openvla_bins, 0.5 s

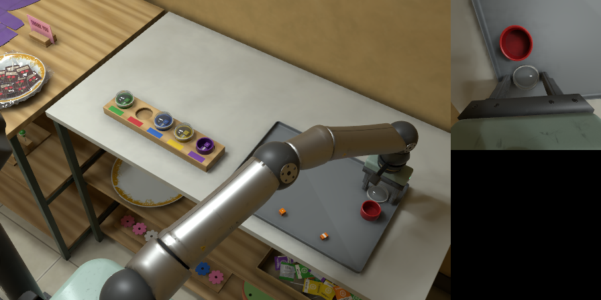R 411 112 1417, -1 64 77, -81 -45 37, 67. Base. Camera 1181, 1 -64 -77

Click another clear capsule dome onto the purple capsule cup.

128 129 130 128 128 128 109 128 128 128
